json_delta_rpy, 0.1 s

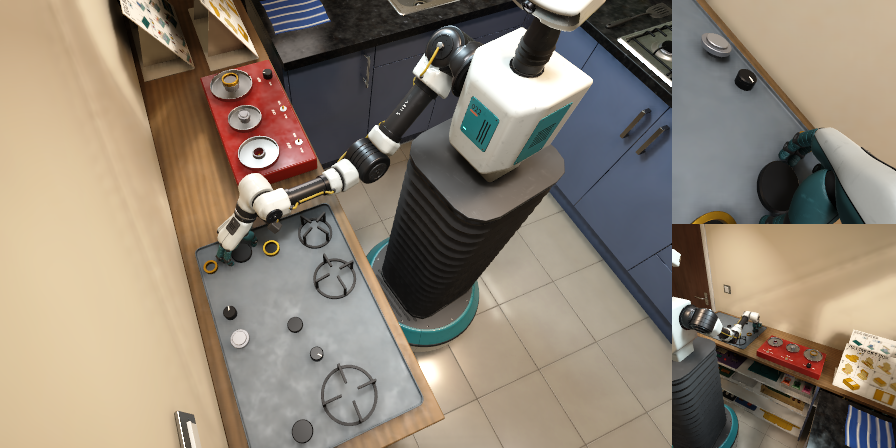R 651 -193 930, -1 0 -100, 99 15 -1, 67, tips 15 6 124, 24 88 125, 7 88 125, -10 41 65, -21 40 59. Base. Camera 679 368 1975, -25 -41 -87, -85 53 0

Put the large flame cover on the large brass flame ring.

{"arm": {"grip": 0.62, "thumb": {"thumb_x": -0.1, "thumb_y": 5.9, "thumb_z": 0.0}, "index": {"index_x": 0.0, "index_y": -5.2, "index_z": 0.0}, "middle": {"middle_x": -0.3, "middle_y": -4.9, "middle_z": 0.1}}}
